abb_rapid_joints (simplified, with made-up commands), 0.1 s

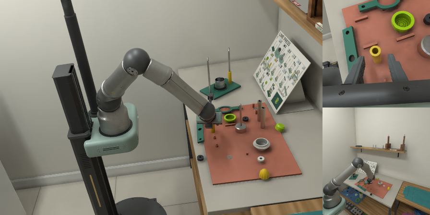R joints 56 42 37 115 26 40 -120, 496 -62 77, 18 63 -75, 96 -28 -1, 42. Torso joints 551. Base. Camera 310 -1445 1086, -2 84 -54, 99 -6 -13
MoveAbsJ [55.8,41.8,37.2,114.8,26.5,40.2,-120.4], v10, fine, tool0;
g_MoveTo 41.7;
Set_torso [550.5];
Set_base [0.0,0.0,0.0];

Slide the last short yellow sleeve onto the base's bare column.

MoveAbsJ [54.3,42.9,37.6,115.3,26.9,37.6,-120.1], v150, fine, tool0;
